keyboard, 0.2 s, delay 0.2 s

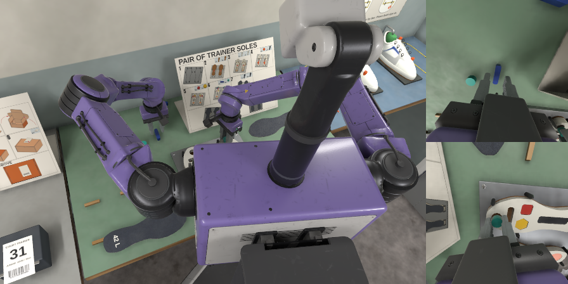R 99 909 719, 0 100 0, 63 0 -78, 23. L -172 925 765, 0 100 0, 93 0 36, 31. Base. Camera 968, 4 79 61, 100 -5 0

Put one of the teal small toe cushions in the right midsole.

R> f4 x23 L> f10
